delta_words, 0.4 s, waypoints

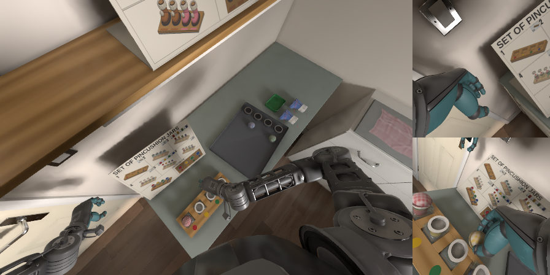R 12 741 16, 0 100 0, -90 0 44, 34, tips 15 22 125, 24 71 125, 6 71 125, -10 43 55. L -449 663 -69, -2 100 0, 58 1 -82, 29, tips 15 -25 124, 24 -69 125, 6 -69 126, -10 -40 66. Base. Head -19 69. Camera 871, 0 93 36, 100 0 0

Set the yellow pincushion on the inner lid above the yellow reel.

R left 41 down 6 near 80 ccw 1 close 14t501512498i499495499m500493498r500500500 L right 0 open 1t500500500i500500501m500500500r500500500 B500500500 E500500
